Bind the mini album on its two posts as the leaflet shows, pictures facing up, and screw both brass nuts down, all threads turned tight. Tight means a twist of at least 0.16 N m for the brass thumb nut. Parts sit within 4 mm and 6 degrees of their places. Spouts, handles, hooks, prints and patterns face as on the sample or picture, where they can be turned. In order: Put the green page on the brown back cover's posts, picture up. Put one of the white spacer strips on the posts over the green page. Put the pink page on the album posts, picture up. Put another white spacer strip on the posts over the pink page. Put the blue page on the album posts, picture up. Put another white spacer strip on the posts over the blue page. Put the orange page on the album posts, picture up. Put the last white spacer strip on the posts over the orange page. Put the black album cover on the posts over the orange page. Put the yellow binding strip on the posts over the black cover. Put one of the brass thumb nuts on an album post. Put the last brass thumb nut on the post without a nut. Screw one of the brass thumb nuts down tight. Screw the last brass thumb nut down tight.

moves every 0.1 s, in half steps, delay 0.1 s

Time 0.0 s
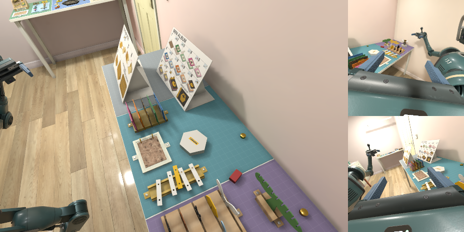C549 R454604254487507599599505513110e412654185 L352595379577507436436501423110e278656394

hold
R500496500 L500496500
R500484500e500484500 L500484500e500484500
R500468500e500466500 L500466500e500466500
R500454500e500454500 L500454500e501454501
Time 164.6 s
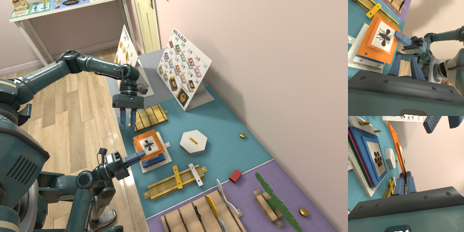C549 R461656338592499540494401511005e401675244 L444642356495562422423447463026e379608431

R500532500 L494540486501506487500
R500528500 L495526490500504492500
R500516500 L498512496
hold
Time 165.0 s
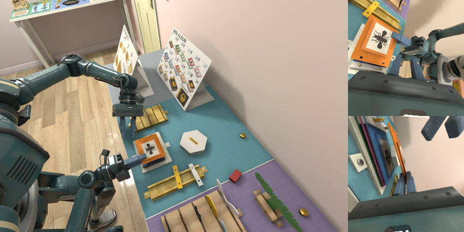C549 R462662338593500537495401513005e399676245 L443650353497563422418454466026e378613431

L500500500
R500500500
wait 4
R495502511e517500508
R491504522e520500516 Le501492501
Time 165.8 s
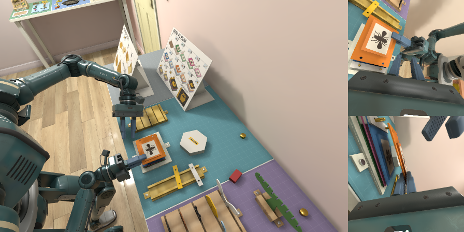C549 R461662338593500537495401512005e399675245 L443650353497563422418454466026e378613431

R491508522499498501500e516500515
R493512513e513500507
R497516506e510500501
R500516503 L500500500
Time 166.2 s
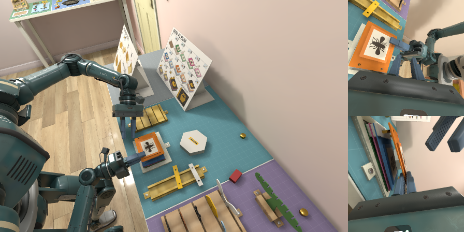C549 R460664342592501538496401513005e403676247 L443650353497563422418454466026e378612431

R500516500
R500516500
R500510500
hold
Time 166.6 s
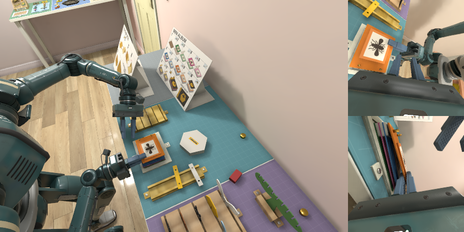C549 R460668342592501538496401513005e403675247 L443650353497563422418454466026e378612431

hold
R499496499
R499492499
R499490499
R500490500
